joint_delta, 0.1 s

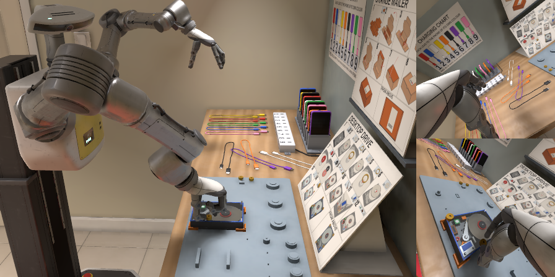R joints 111 72 -130 123 -135 22 -107, 514 -217 49, 3 2 -100, 86 52 4, 8, tips 17 33 123, 18 69 124, 7 47 80, -11 44 71. L joints 61 119 -36 137 100 -65 47, 452 419 335, 0 0 -100, -100 0 0, 104, tips 9 10 133, 25 -112 135, 6 -113 135, -11 -113 131. Torso joints 644. Base. Camera 605 -1133 662, -9 92 -38, 100 9 -2

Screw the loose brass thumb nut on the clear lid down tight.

R402492662560486800729494t501505500i500495500m500500500r500500500 L500500499500500501499500 B500500500
